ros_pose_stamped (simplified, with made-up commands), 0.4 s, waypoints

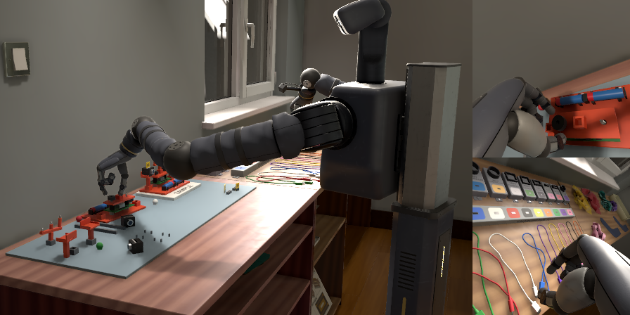R 572 -498 211, -4 -8 -100, 81 -59 1, 13, tips 15 27 124, 15 66 126, 7 44 74, -10 40 66, -22 39 60. L 726 281 89, 0 -1 -100, -82 -57 0, 18, tips 15 -23 125, 15 -70 125, 6 -43 73, -10 -40 63, -22 -40 58. Base. Camera -587 1343 551, 61 -77 -21, -78 -62 2
right_pose: {position: {x: 0.5721, y: -0.4979, z: 0.2113}, orientation: {x: 0.890, y: 0.454, z: -0.037, w: 0.026}}
right_gripper: {position: 0.0125}
right_thumb: {thumb_x: 0.0148, thumb_y: 0.0274, thumb_z: 0.1245}
right_index: {index_x: 0.0151, index_y: 0.0662, index_z: 0.1258}
right_middle: {middle_x: 0.0066, middle_y: 0.0436, middle_z: 0.0739}
right_ring: {ring_x: -0.0101, ring_y: 0.0402, ring_z: 0.0658}
right_little: {little_x: -0.0215, little_y: 0.0387, little_z: 0.0598}
left_pose: {position: {x: 0.7264, y: 0.2814, z: 0.0894}, orientation: {x: 0.887, y: -0.463, z: 0.003, w: 0.003}}
left_gripper: {position: 0.0179}
left_thumb: {thumb_x: 0.0150, thumb_y: -0.0232, thumb_z: 0.1246}
left_index: {index_x: 0.0152, index_y: -0.0697, index_z: 0.1250}
left_middle: {middle_x: 0.0065, middle_y: -0.0426, middle_z: 0.0727}
left_ring: {ring_x: -0.0098, ring_y: -0.0401, ring_z: 0.0634}
left_little: {little_x: -0.0218, little_y: -0.0396, little_z: 0.0584}
base: {forward: 0.0000, left: 0.0000, turn_left: 0.000}

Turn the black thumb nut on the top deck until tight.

right_pose: {position: {x: 0.5720, y: -0.4983, z: 0.2110}, orientation: {x: 0.890, y: 0.454, z: -0.037, w: 0.026}}
right_gripper: {position: 0.0114}
right_thumb: {thumb_x: 0.0147, thumb_y: 0.0272, thumb_z: 0.1244}
right_index: {index_x: 0.0151, index_y: 0.0664, index_z: 0.1258}
right_middle: {middle_x: 0.0065, middle_y: 0.0435, middle_z: 0.0738}
right_ring: {ring_x: -0.0102, ring_y: 0.0403, ring_z: 0.0658}
right_little: {little_x: -0.0213, little_y: 0.0386, little_z: 0.0598}
left_pose: {position: {x: 0.7276, y: 0.2813, z: 0.0771}, orientation: {x: 0.966, y: -0.259, z: 0.000, w: 0.001}}
left_gripper: {position: 0.0177}
left_thumb: {thumb_x: 0.0152, thumb_y: -0.0231, thumb_z: 0.1242}
left_index: {index_x: 0.0151, index_y: -0.0695, index_z: 0.1248}
left_middle: {middle_x: 0.0062, middle_y: -0.0432, middle_z: 0.0738}
left_ring: {ring_x: -0.0098, ring_y: -0.0401, ring_z: 0.0660}
left_little: {little_x: -0.0214, little_y: -0.0392, little_z: 0.0591}
